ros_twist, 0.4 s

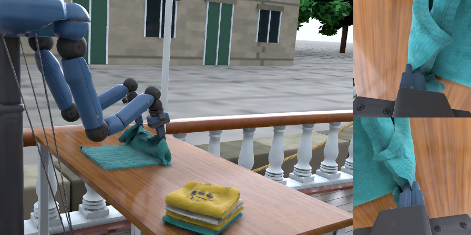R 545 -146 109, 28 0 -96, 96 -5 28, 3. L 553 96 117, 28 0 -96, -96 4 -28, 3. Base. Camera -477 -1854 612, 53 83 -20, 85 -53 6

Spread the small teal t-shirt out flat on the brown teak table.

right_twist: {linear: {x: 0.109, y: -0.008, z: -0.026}, angular: {x: 0.07, y: 0.16, z: -0.24}}
right_gripper: {position: 0.000}
left_twist: {linear: {x: 0.122, y: -0.006, z: -0.030}, angular: {x: -0.04, y: 0.15, z: 0.21}}
left_gripper: {position: 0.000}
cmd_vel: {linear: {x: 0.000, y: 0.000}, angular: {z: 0.000}}
